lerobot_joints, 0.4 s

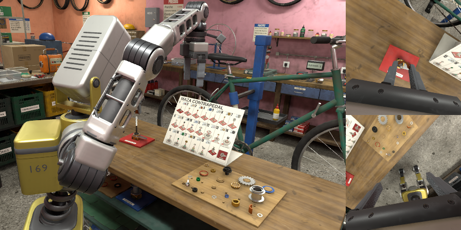R joints 150 -12 -132 39 -15 111 -138, 403 26 497, 0 0 -100, 0 -100 0, 110. L joints 124 101 -108 80 -110 84 30, 329 700 190, 24 31 -92, 79 -62 0, 29. Torso joints 407. Base. Camera 74 -820 661, 28 91 -31, 96 -29 3
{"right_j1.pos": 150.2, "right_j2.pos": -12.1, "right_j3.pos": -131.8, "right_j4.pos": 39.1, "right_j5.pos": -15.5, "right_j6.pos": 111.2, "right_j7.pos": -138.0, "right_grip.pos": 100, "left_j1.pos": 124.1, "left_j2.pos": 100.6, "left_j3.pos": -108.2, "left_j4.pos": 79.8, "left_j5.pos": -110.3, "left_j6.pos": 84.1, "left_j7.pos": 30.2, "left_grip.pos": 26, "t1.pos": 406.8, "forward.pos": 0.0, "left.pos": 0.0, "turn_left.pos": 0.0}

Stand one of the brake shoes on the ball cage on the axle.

{"right_j1.pos": 150.2, "right_j2.pos": -12.2, "right_j3.pos": -131.8, "right_j4.pos": 39.1, "right_j5.pos": -15.5, "right_j6.pos": 111.2, "right_j7.pos": -138.0, "right_grip.pos": 100, "left_j1.pos": 122.8, "left_j2.pos": 101.3, "left_j3.pos": -109.5, "left_j4.pos": 80.4, "left_j5.pos": -109.9, "left_j6.pos": 81.8, "left_j7.pos": 31.0, "left_grip.pos": 0, "t1.pos": 406.8, "forward.pos": 0.0, "left.pos": -0.1, "turn_left.pos": 0.0}
